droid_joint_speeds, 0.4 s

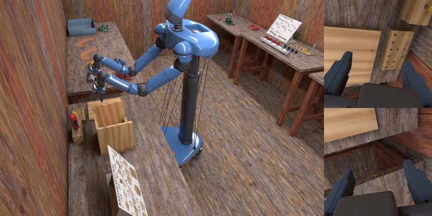R joints 6 42 83 0 -106 -94, 705 -277 217, 34 -3 -94, 94 -3 34, 80. L joints -16 47 74 0 -101 105, 713 29 218, 33 -10 -94, 94 -1 33, 80. Torso joints 612. Base. Camera 758 1666 1300, -28 -75 -60, -94 33 2

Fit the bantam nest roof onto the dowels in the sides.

[0.00, -0.05, -0.05, 0.00, -0.01, 0.00, 0.15, 0.00, -0.04, -0.05, 0.00, -0.01, 0.00, 0.15, 0.000, 0.000, 0.000, 0.000]
